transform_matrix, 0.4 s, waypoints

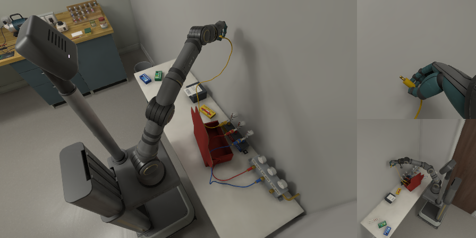R 593 271 561, 51 20 -84, 77 34 55, 7, tips 12 28 104, 21 48 105, 6 48 105. Base. Camera 86 -365 1042, 22 54 -82, 89 -45 -6
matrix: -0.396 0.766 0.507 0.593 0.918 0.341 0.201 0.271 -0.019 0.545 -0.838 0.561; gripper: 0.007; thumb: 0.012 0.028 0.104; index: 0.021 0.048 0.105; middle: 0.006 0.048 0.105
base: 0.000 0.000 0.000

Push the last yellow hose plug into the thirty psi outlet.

matrix: -0.122 0.952 0.282 0.544 0.983 0.076 0.169 0.122 0.139 0.298 -0.944 0.554; gripper: 0.000; thumb: 0.014 0.043 0.099; index: 0.018 0.040 0.103; middle: 0.005 0.043 0.103
